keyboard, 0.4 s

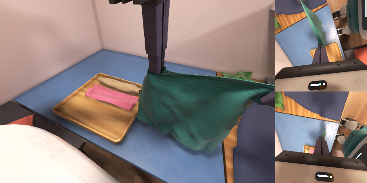R 221 129 131, -6 98 18, -41 14 -90, 2. L 40 119 215, 13 99 10, -62 16 -77, 2. Base. Head 32 42. Camera 398, 0 67 74, 100 0 0

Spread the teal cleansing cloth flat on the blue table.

R> f33 w2 k1 j1 L> d2 f33 w2 k1 e1 j1
